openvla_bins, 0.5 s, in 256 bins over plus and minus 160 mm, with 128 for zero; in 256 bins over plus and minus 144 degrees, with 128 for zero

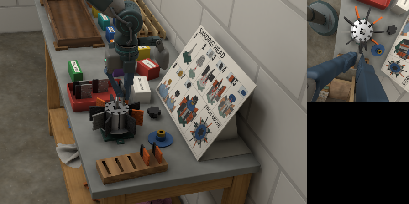R -87 -23 1464, -8 83 55, 95 -10 28, 5. Camera 993, 8 -83 -55

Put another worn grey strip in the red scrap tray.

111 89 181 130 108 115 0
